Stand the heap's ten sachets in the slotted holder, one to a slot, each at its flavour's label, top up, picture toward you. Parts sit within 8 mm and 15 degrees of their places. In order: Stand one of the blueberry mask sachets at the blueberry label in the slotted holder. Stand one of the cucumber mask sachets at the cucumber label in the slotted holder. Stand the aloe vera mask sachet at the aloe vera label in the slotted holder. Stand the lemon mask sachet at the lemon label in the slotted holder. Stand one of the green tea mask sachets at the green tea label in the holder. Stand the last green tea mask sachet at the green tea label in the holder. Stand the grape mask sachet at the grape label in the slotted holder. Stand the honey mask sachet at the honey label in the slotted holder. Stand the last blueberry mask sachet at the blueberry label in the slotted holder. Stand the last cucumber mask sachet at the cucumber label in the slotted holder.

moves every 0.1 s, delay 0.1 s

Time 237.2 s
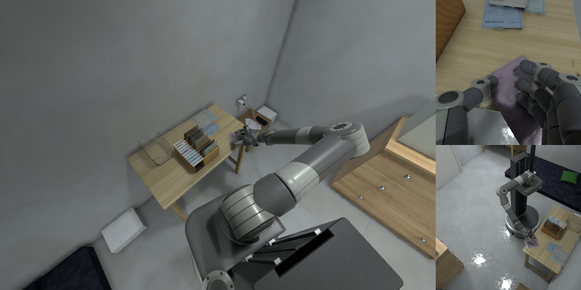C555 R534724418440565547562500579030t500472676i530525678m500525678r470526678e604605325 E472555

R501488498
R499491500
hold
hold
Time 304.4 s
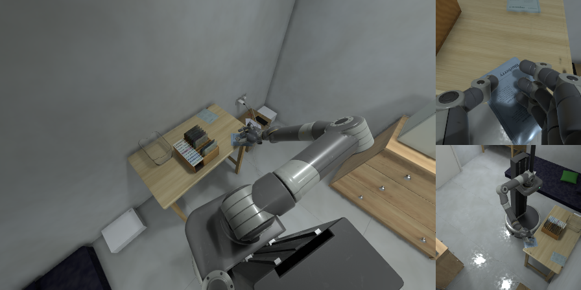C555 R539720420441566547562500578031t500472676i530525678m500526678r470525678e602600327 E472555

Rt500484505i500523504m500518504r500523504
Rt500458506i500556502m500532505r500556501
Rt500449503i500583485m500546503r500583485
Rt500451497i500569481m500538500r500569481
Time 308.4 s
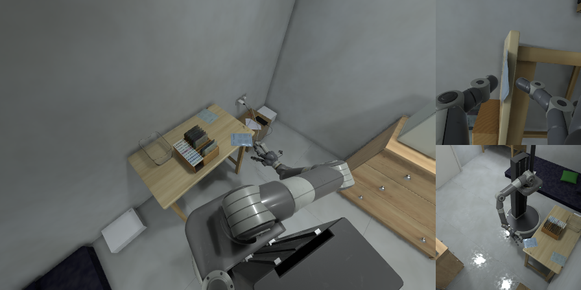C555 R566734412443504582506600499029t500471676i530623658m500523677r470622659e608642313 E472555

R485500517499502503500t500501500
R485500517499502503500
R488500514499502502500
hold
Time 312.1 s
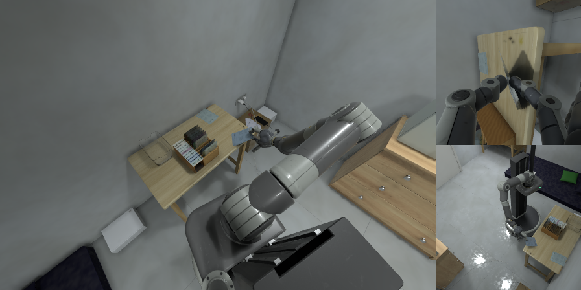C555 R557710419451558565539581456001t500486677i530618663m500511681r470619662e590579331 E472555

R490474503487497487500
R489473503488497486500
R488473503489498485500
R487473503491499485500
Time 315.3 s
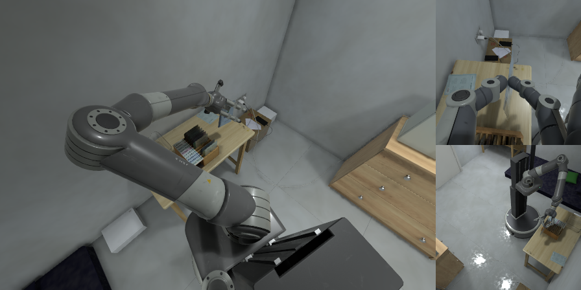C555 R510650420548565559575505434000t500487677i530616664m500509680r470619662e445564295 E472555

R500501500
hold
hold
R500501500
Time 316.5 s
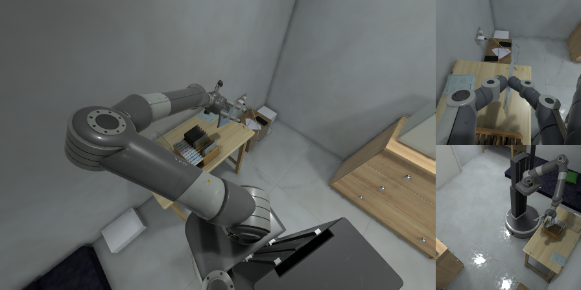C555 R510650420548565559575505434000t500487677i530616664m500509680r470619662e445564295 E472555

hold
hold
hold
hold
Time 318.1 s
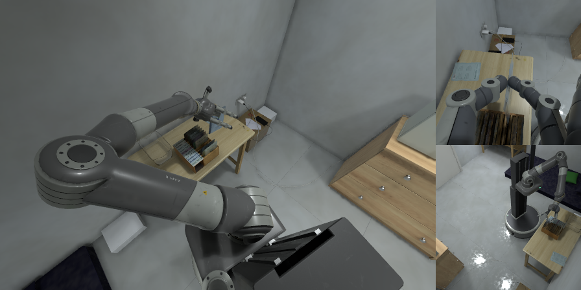C555 R494650405546565561577505437000t500487677i530616664m500509680r470619662e440567272 E472555

R474499477e495512467
R478499480e497511472
R482499483e498509477
R486500487
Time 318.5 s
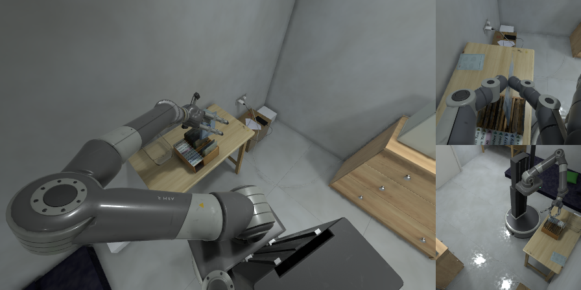C555 R483649395546564562578505437000t500487677i530616664m500509680r470619662e439572259 E472555

R489500491
R494500495
hold
hold
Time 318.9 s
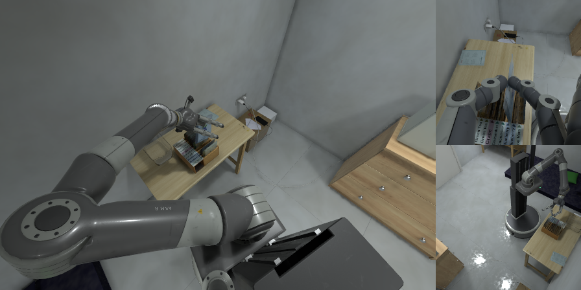C555 R479649391546564561578505437000t500487677i530616664m500509680r470619662e439574255 E472555

hold
hold
hold
hold
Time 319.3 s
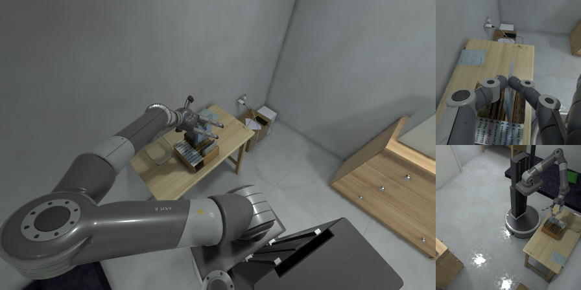C555 R479649391546564561578505437000t500487677i530616664m500509680r470619662e439573256 E472555

R500499501
hold
hold
hold
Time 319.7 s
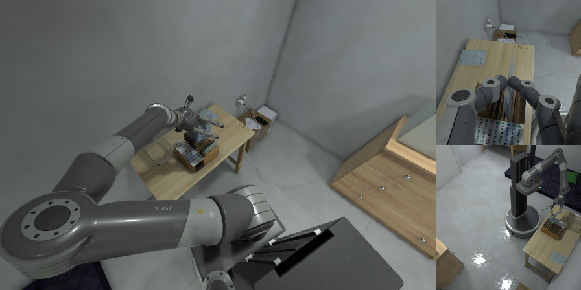C555 R479649391546564561578505437000t500487677i530616664m500509680r470619662e439573256 E472555

hold
R500503500
R500507500
R500510500
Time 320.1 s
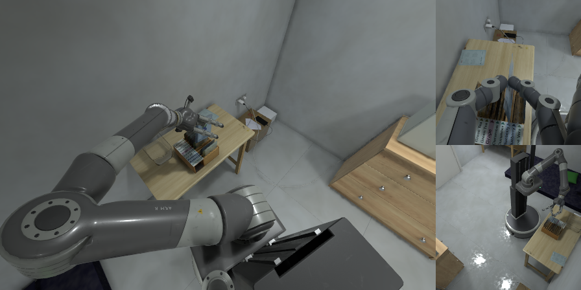C555 R479650392546564561578505437000t500487677i530616664m500509680r470619662e438574256 E472555

R500513500
R500516501
R500518501
R500519501
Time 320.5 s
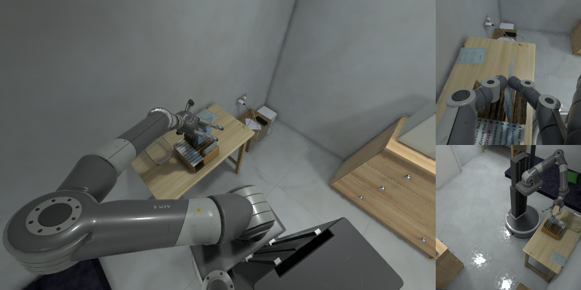C555 R479656392546564561577505437000t500487677i530616664m500509680r470619662e436578258 E472555

R500519500
R500517500
R500514500
R500510500
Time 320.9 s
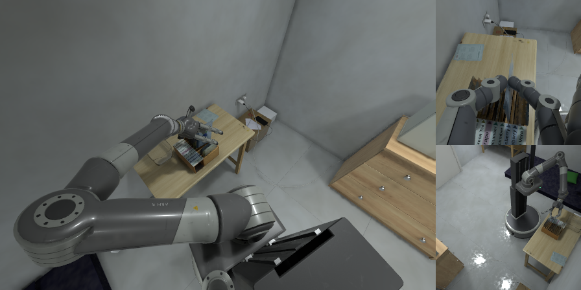C555 R479664392546564561577505437000t500487677i530616664m500509680r470619662e434581260 E472555

R500508499
R500508500
R500509500
R500510500
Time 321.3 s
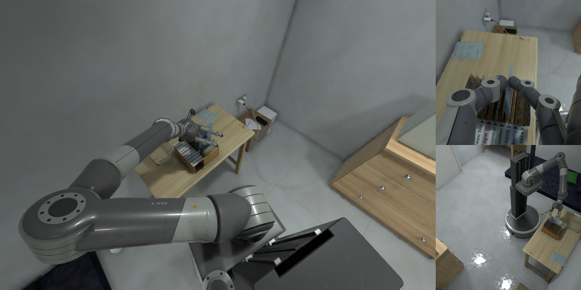C555 R479668392546564561578505437000t500487677i530616664m500509680r470619662e433583261 E472555

R501509500
R502508502
R503507503
R504505504
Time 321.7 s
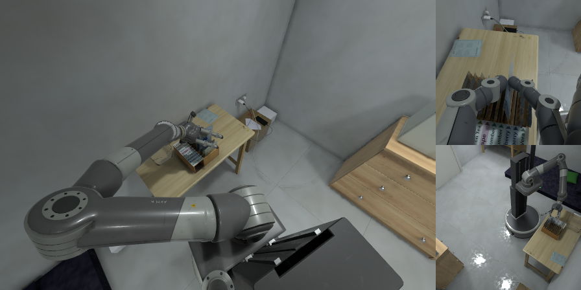C555 R479672392546564561577505437000t500487677i530616664m500509680r470619662e432585263 E472555

R505504504
R504505502
R502506500
R500507498
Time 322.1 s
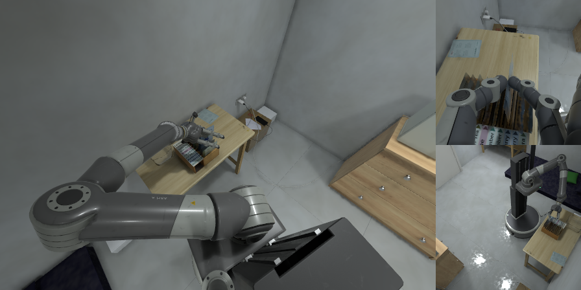C555 R481675394546564561578505437000t500487677i530616664m500509680r470619662e431586265 E472555

R500509497
R500511494
R498512490
R497514488
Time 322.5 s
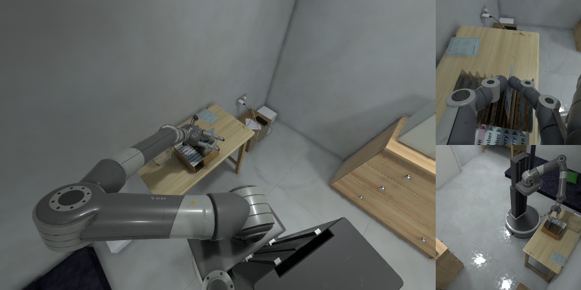C555 R481679392546564561578505437000t500487677i530616664m500509680r470619662e431588263 E472555

R497515489
R497518492
R496518495e498506501
R498511498e499502503
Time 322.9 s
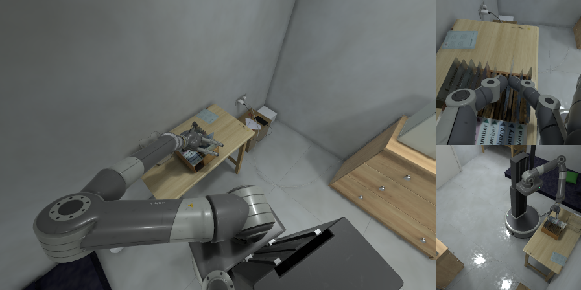C555 R480686387546564561577505437000t500487677i530616664m500509680r470619662e429593261 E472555

Re500499501
R500500499
hold
hold
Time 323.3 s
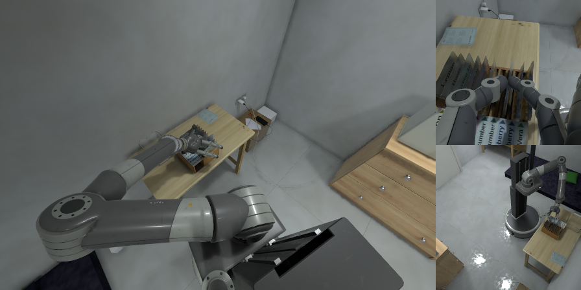C555 R479688387546564561578505437000t500487677i530616664m500509680r470619662e429593261 E472555

hold
Ri500503497r500502498
Rt500502499m500496497
Rt500497499m500503498r500504496
Rt500494499i500505496m500508498
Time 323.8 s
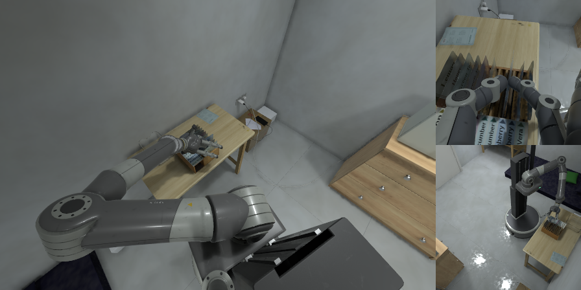C555 R479688387546564561578505437000t500486676i530614666m500509679r470618663e430593262 E472555

Rt500494499m500509499r500505496
Rt500495500m500507500
Ri500505496m500503500r500505496
Rt500499500i500505496r500505496
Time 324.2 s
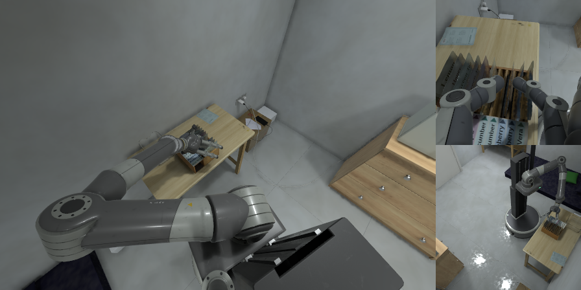C555 R479688387546564561578505437014t500481676i530617663m500517678r470622660e429593262 E472555

Ri500505496
R500492500i500505495
R500482500i500504496
R500477500i500504496r500502498
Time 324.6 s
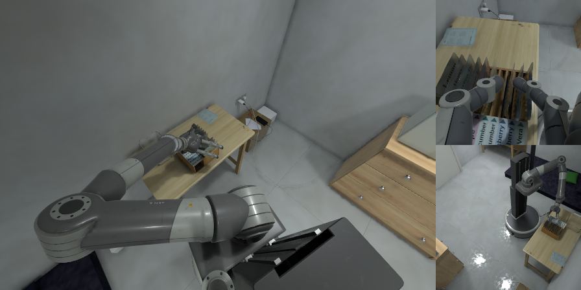C555 R479684387546564561578505437014t500480676i530620661m500517678r470623659e430590260 E472555

R501479500
R501487501500500500500
hold
Rr500503497
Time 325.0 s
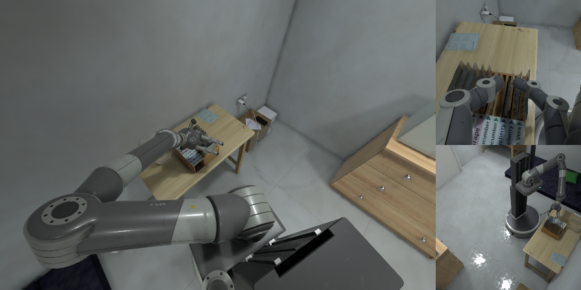C555 R479678387545565561578505437014t500480676i530621660m500517678r470623659e432586259 E472555

R500500500
hold
Rt500491504i500501499m500509503r500499501
Rt500473508i500490507m500528506r500489509
Rt500445505i500478514m500552505r500477515
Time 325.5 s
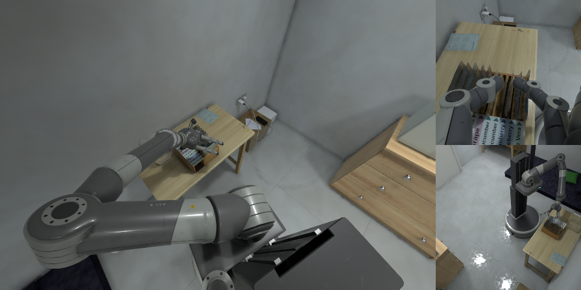C555 R479678387546565561578505437021t500477677i530620661m500521680r470622660e432587259 E472555

Rt500436498i500479513m500552501r500476515
Rt500451494i500487507m500545495
Rm500529493r500487505
Rt500485494r500492503
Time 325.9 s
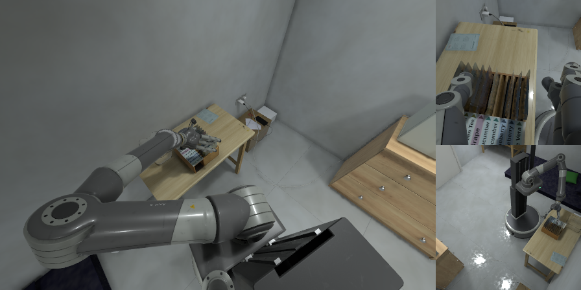C555 R479678387546565561578505437139t500417680i530592679m500579682r470598675e432587259 E472555

hold
R500500501499500501500t500499498i500497498m500499499r500495501
R500500510494498503500t500510500i500489498m500489500r500487501e506477525
R500499522487496506500t500512500m500488500r500487500e516454551
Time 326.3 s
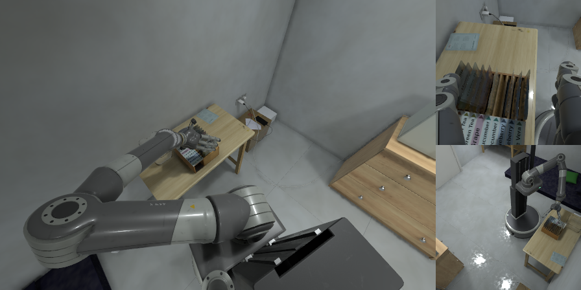C555 R479678388545566560578504438152t500410676i530588681m500588678r470589678e433583264 E472555

R500499530484495508500t500511500m500489500r500489500e527443566
R500498531485494509500t500508499i500492498m500489499r500490499
R499497530486493510500t500507500i500490500m500489500r500489500e540454563
R499497530487492511500t500506500i500489500m500489500r500489500e540466558
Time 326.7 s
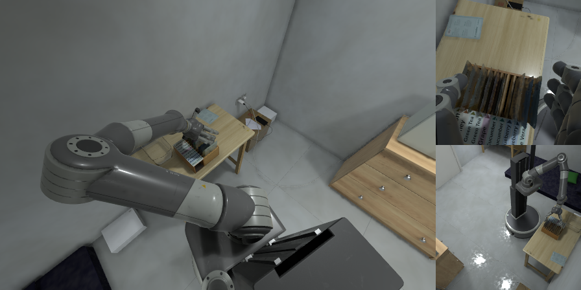C555 R478678400532582547583500444126t500423676i530575678m500572678r470573678e446561292 E472555

R500498532488491512500t500507500i500488500m500488500r500488500e539476553
R500499532490490513500t500507500i500489500m500488500r500488500e538483549
R500500531493490512500t500508500i500489500m500489500r500488500
R500501529495489512500t500508499i500489500m500488500r500488500
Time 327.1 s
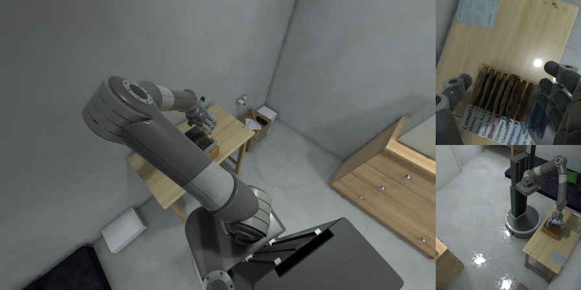C555 R477678413512593535589505455105t500430676i530561678m500558678r470559678e461554313 E472555

R499502527497488511500t500509500i500489500m500488500r500488500
R500503527499488511500t500510500i500488500m500488500r500488500
R499505525501488510500t500510500i500488500m500488500r500488500
R499506524503488509500t500511500i500488500m500488500r500488500
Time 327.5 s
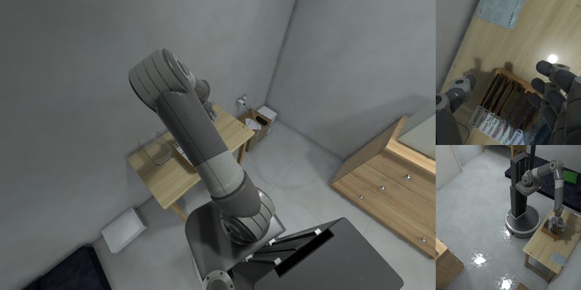C555 R477679426492595532594518471082t500439676i530548678m500545678r470545678e478552329 E472555

R499507521504488508500t500510500i500488500m500488500r500488500
R500507520505489508500t500511500i500488500m500488500r500488500
R499508519505489507500t500511500i500488500m500489500r500489500
R499509518506489506500t500512500i500494500m500495500r500495500
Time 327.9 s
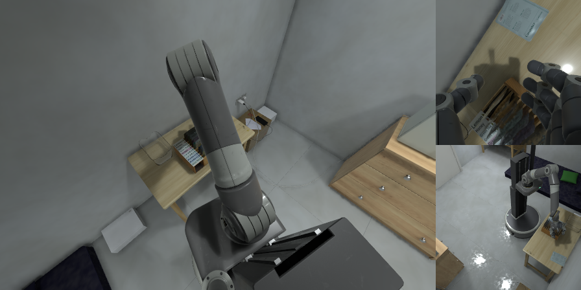C555 R476681436476591535595529489057t500451676i530534678m500531678r470531678e492553339 E472555

R499510518507489506500t500512500i500494500m500496500r500496500
R500511517507489505500t500513500i500496500
R499511517508489504500t500513500
R498511516508490504500t500502499r500498499
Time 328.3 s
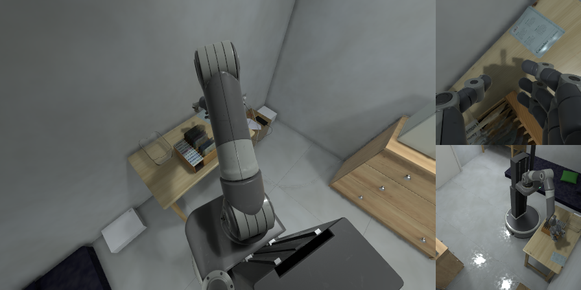C555 R476685444463585538593536509039t500464676i530527678m500526678r470526678e504558348 E472555

R498512516508490503500t500503500r500499500
R499513517509489503500t500503499i500499500m500499500
R498514518510489502500
R498515520511489502500t500501500
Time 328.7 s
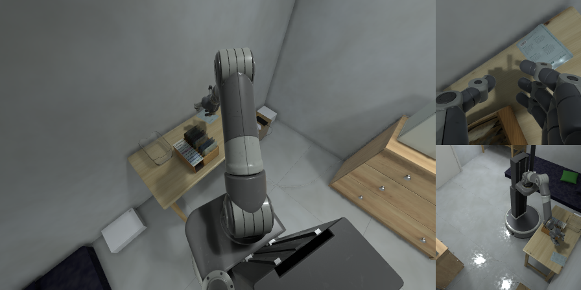C555 R475689453454578542588537529033t500469676i530526678m500525678r470525678e516566355 E472555

R497516521512488501500t500501500
R498517523513488500500t500502500m500501500
R498517524513488499500
R497518525514489497500
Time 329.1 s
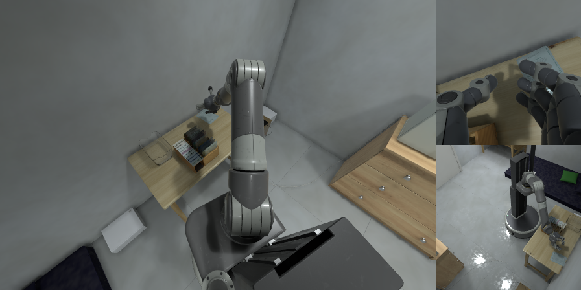C555 R474695463445569547581530551031t500471676i530525678m500525678r470525678e525578363 E472555

R496519526514489496500
R496519526514489495500
R496519527514490494500
R496519526513491493500
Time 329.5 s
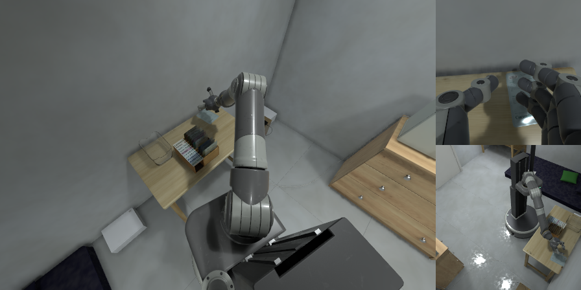C555 R473701476441563551572511568031t500472676i530525678m500526678r470525678e528594368 E472555

R496514517509494495500
hold
R498503499
hold
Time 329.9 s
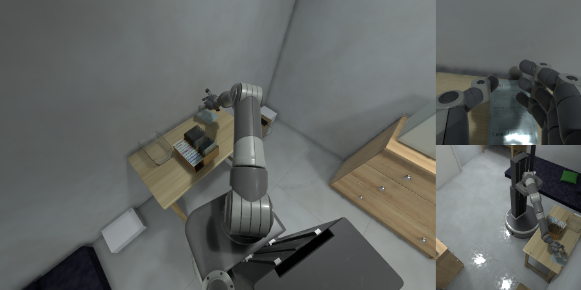C555 R473705482441561554567500574031t500472676i530525678m500526678r470525678e527600370 E472555

hold
hold
R499501499
hold
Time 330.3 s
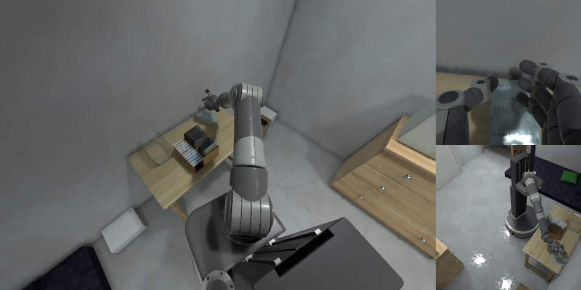C555 R472705482441561554567500574031t500472676i530525678m500526678r470525678e527600370 E472555

R499501499
hold
hold
R502513508500502500500
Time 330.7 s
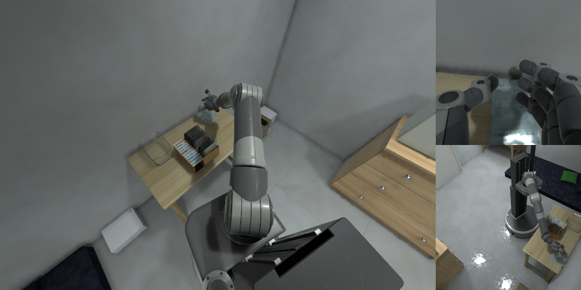C555 R472706482441561554567500574031t500472676i530525678m500526678r470525678e527600370 E472555

R503525515500505500500
R502529516500505500500
R502525514500505501500
R502521509
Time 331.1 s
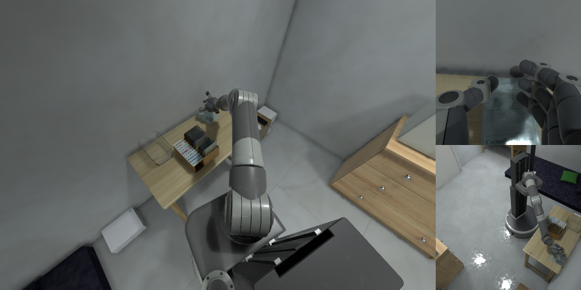C555 R473715487444561556571500570031t500472676i530525678m500526678r470525678e524614372 E472555

R501518505501502500500
R500513502
R500508501
R500504500
